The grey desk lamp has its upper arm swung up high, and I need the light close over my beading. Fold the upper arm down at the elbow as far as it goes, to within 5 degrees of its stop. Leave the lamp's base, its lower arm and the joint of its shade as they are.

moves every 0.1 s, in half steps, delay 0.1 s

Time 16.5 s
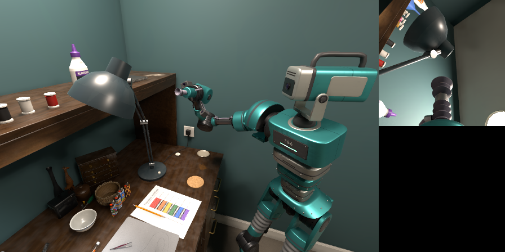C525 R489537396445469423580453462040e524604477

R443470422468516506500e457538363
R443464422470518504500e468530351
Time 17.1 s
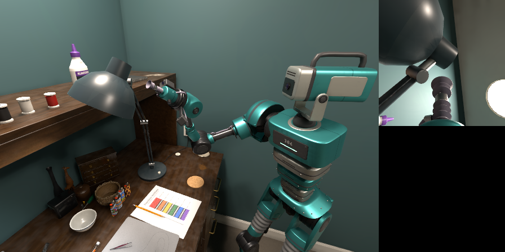C525 R472524370434446448575446461040e517609428

R478484470494512496500e545508365
R489498487e526504438
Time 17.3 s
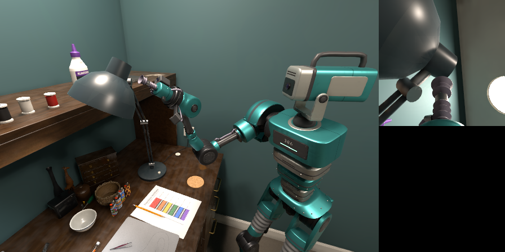C525 R469522366431445453572444459040e522610413

Re509502483
hold
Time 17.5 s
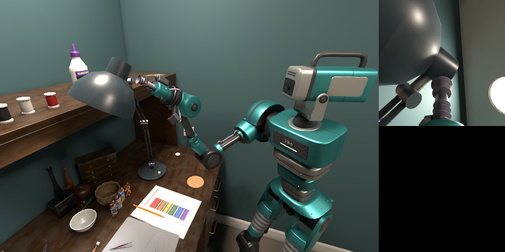C525 R469522366430446453572443459040e523610410

hold
hold
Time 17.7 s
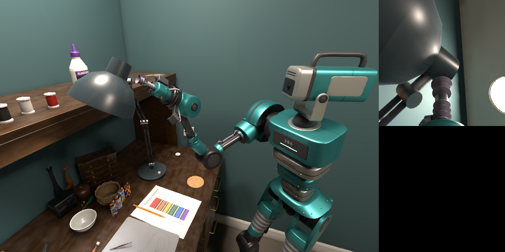C525 R469522366430446453571443459040e523610410

hold
R498502502
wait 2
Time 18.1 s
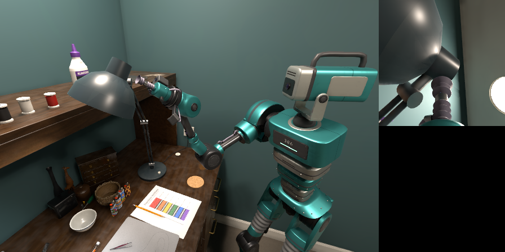C525 R469522366430446453571443459040e523610410

R498498500
R486490493
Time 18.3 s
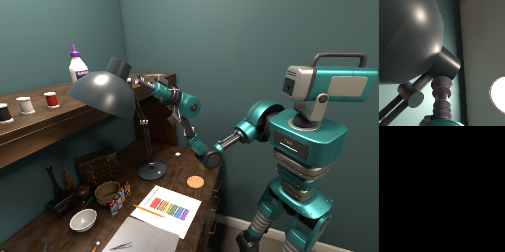C525 R468522366430446453571443459040e523610411

R475480486
R477482488
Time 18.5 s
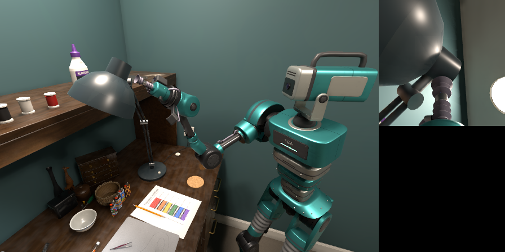C525 R467521366430446453571443459040e522609410

R484490493
hold
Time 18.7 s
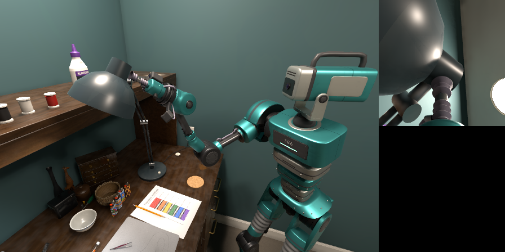C525 R464519364430446453571443459040e521606410

R498498500
R500498500500500500460
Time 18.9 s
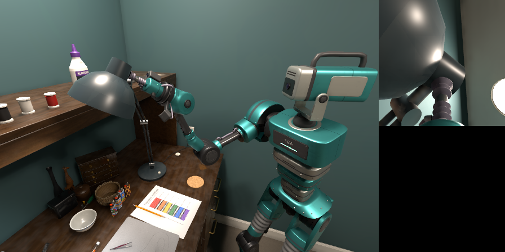C525 R464519364430446453571443459040e521605411

hold
hold
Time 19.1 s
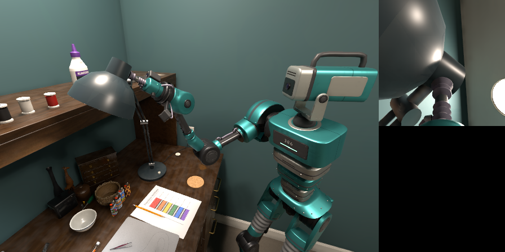C525 R464519364430446453571443459040e521605411

hold
hold
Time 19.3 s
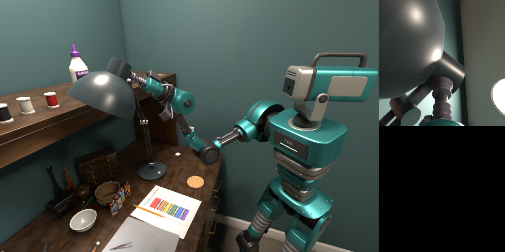C525 R464519364430446453571443459000e521605410

hold
hold
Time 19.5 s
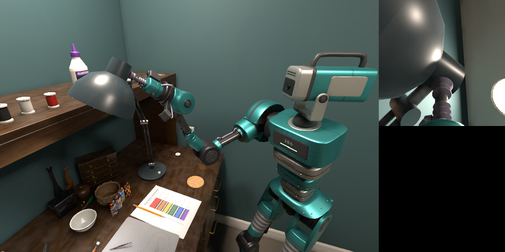C525 R464519364430446453571443459000e521605410

R500502498
R500504496502500500500
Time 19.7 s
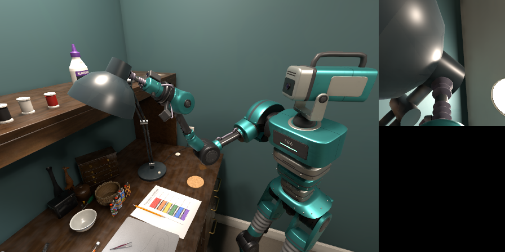C525 R464519364430446453571443459000e521605410

R501512490506500500500
R501524482508500501500
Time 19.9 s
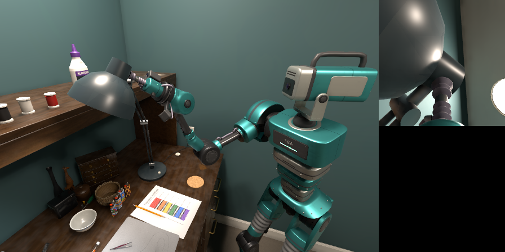C525 R464519363430446453572444459000e521605411

R502540472512500501500
R502554464518500501500
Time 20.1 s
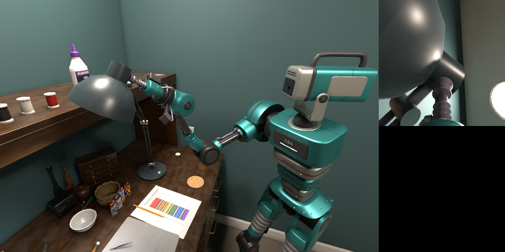C525 R464521362430447451572445457000e521606411

R505570456522500504500e509532511
R505582454524500504500
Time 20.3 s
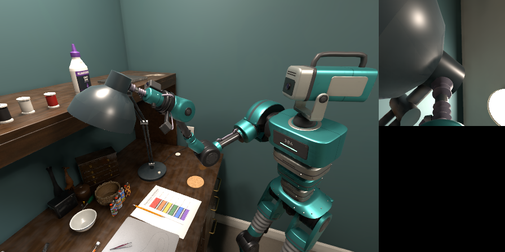C525 R465528356431450447572450452000e522610413

R503590456526500502500
R503592460528500502500
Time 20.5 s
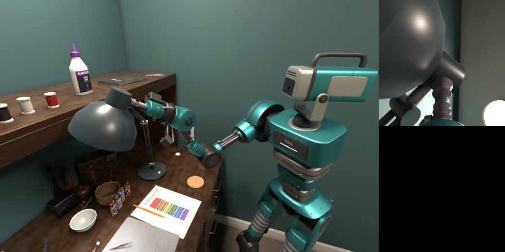C525 R465538351432455443573456448000e523614415

R502596466528500502500
R502598470528500502500
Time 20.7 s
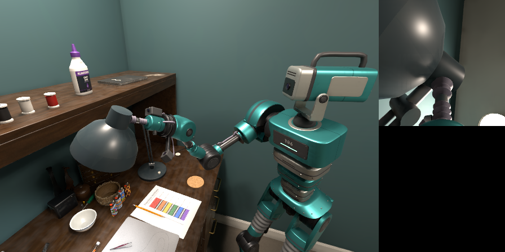C525 R466548346432460438573463443000e524617418

R502600476526500502500
R501600480526500502500e510530529
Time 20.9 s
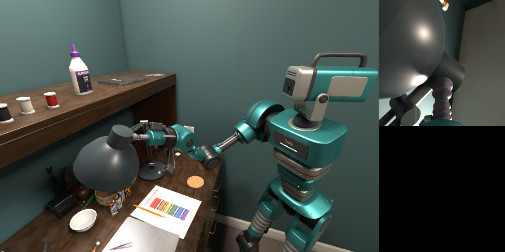C525 R466558343433466434574470440000e524620421

R499600486528500502500e510526531
R499600492528500502500e508522535
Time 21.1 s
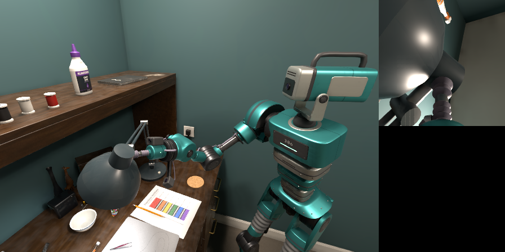C525 R466566341433470432574475438000e525622422

R498602498526500502500
R498604502526500502500
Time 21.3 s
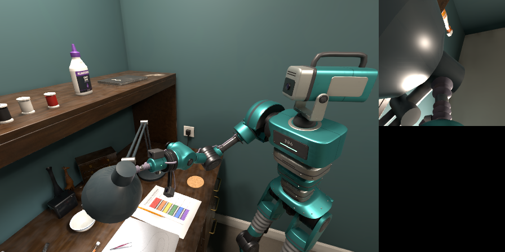C525 R467577340433477429574482435000e526624426

R497602508528500502500
R495600512528500502500
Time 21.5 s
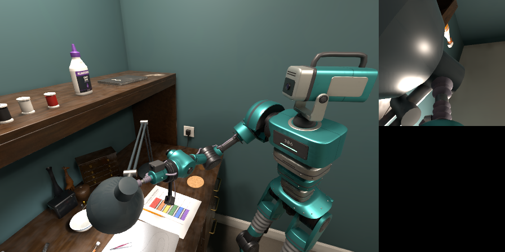C525 R467588339433483427575490434000e527626430

R495600518526500502500
R495598522526500502500
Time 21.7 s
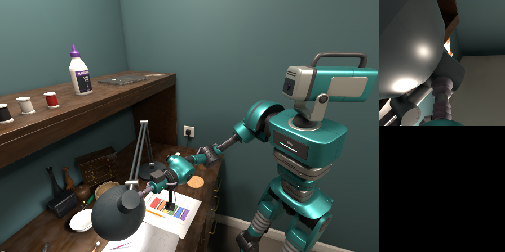C525 R467602341434492425575499434000e527628436

R494584524524500502500
R495568522520502501500
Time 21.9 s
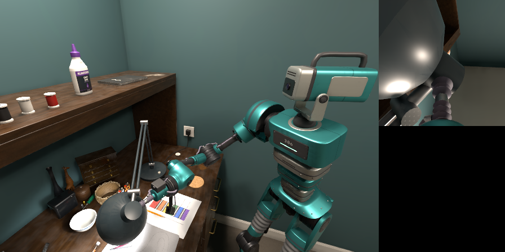C525 R466612343434499425575507434000e527628440

R495552518514502501500
R495536514510500501500
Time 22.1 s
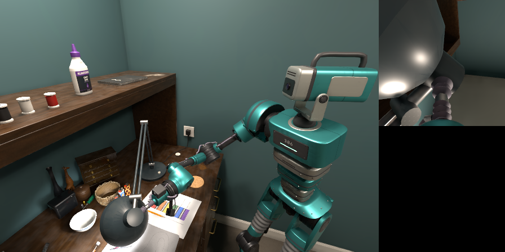C525 R466617344434502425575511434000e527628441

R495518510
hold
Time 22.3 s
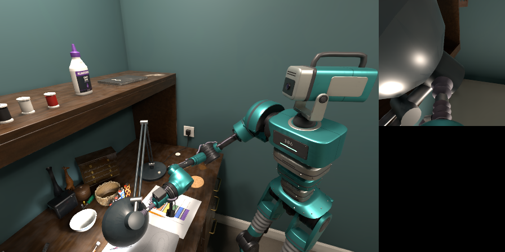C525 R466622346434505425575514435000e527628443

hold
R498500504500500500530
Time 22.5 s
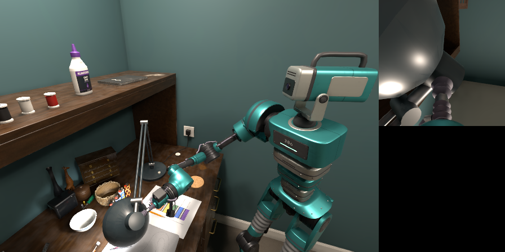C525 R466622346434505425575514435000e527628443

hold
hold
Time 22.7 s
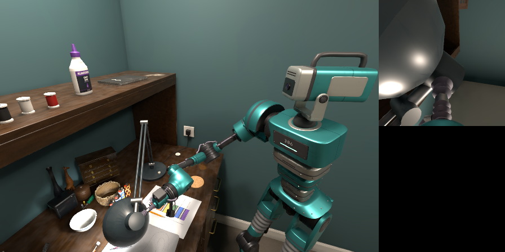C525 R466622346434505425575514435000e527628443

hold
hold
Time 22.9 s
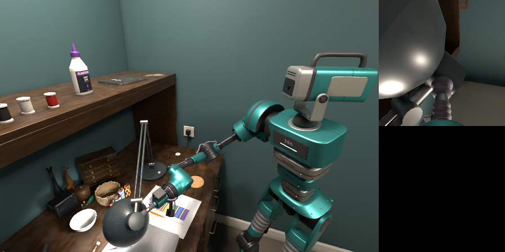C525 R466622346434505425575514435040e527628443

R504500504
R511498515
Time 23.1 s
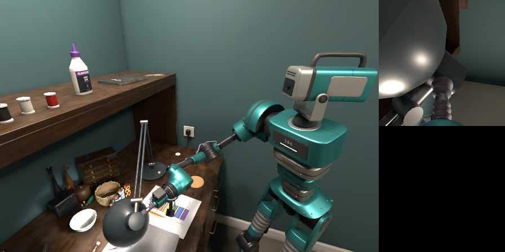C525 R466622346434505425575514435040e528628444

R524492532e520520527
R533486546e525522544
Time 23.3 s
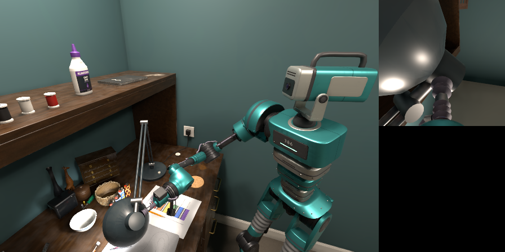C525 R467622348434505425575514435040e528629445

R538474561e522510560
R539462571e517498571
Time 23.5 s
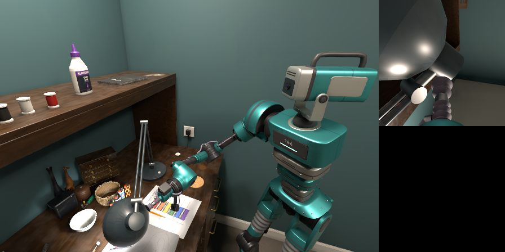C525 R472619354434505425575514435040e532632453

R537454573e513488573
R531452570e509480569
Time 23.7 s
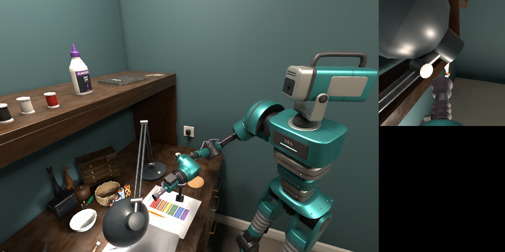C525 R475616361434505425575514435040e533631458

R524454560e506476559
R517464543e503478544
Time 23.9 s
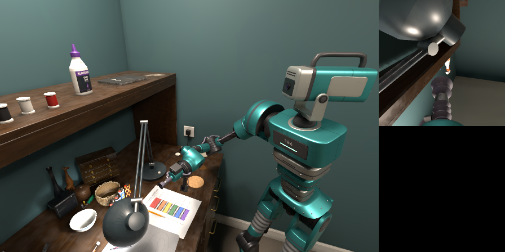C525 R479609370434505425575514435040e534628468

R508480523
R501494508
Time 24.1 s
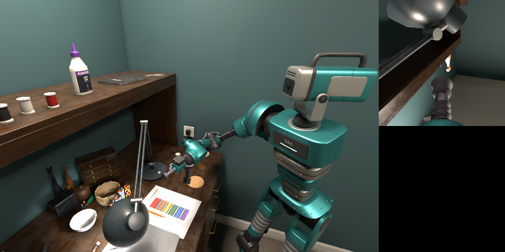C525 R481606374434505425575514435040e535626471

hold
hold
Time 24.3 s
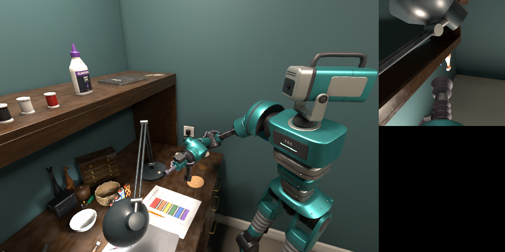C525 R481606375434505425575514435040e535626472

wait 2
R500500498
hold
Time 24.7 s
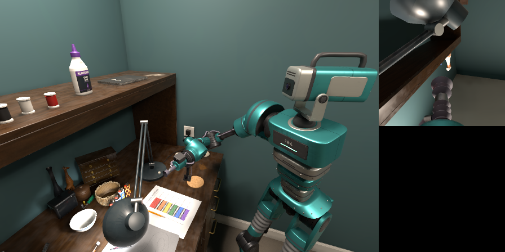C525 R481606375434505425575514435040e535626472

hold
hold
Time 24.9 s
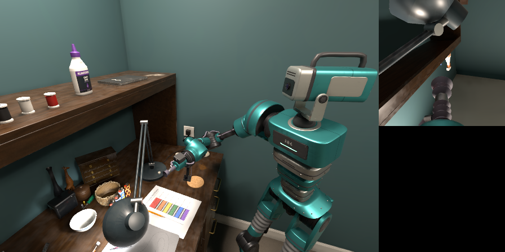C525 R481606374434505425575514435040e535626471

hold
hold
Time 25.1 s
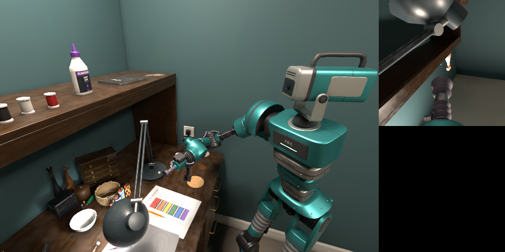C525 R481606374434505425575514435040e535626471

hold
hold
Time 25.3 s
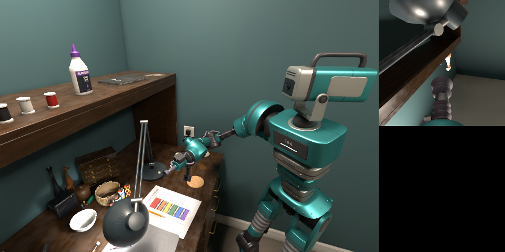C525 R481606374434505425575514435040e535626471

hold
hold
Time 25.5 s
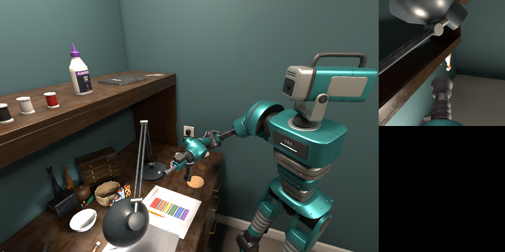C525 R481606374434505425575514435040e535626471

done
